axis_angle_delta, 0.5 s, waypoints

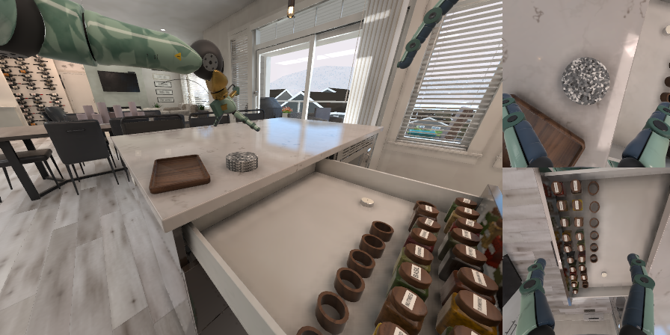R 352 65 373, 0 0 -100, 0 100 0, 83, tips 0 -50 96, 0 49 97. L 370 436 254, 49 11 -87, 23 -97 0, 83, tips 0 73 79, 0 -72 81. Camera 94 71 334, 62 69 -38, 74 -67 0

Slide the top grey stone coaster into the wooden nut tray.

right position: 0.0 0.0 0.0; rotation: 0.87 -0.50 -0.04 0.1
left position: 0.9 0.0 -4.1; thumb: 0.0 -0.8 0.7; index: 0.0 1.1 0.8
